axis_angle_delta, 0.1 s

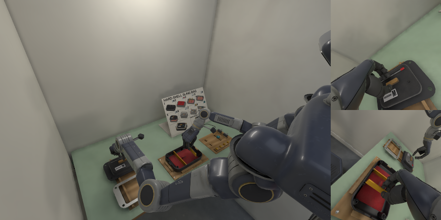R 514 -36 891, 5 -10 -99, 2 99 -10, 0, tips 15 40 124, 23 54 125, 6 53 125, -10 42 56, -22 42 51. L 670 343 894, 0 0 -100, -100 -5 0, 20, tips 15 -30 124, 24 -64 125, 6 -65 126, -10 -40 66, -21 -39 60. Base. Camera 4 522 1623, 69 -49 -53, -57 -82 3

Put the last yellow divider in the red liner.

right position: -0.1 0.4 -1.2; rotation: -0.01 0.04 1.00 1.1; thumb: 0.1 1.6 -0.6; index: -0.1 -0.7 -0.3; middle: -0.1 -0.8 -0.4; ring: 0.0 0.0 0.0; little: 0.1 0.0 0.0
left position: 0.0 0.0 0.0; gripper: 2.0; thumb: 0.0 0.0 0.0; middle: 0.0 0.0 0.0; ring: 0.0 0.0 0.0; little: 0.1 0.0 -0.1
base: 0.0 0.0 0.0
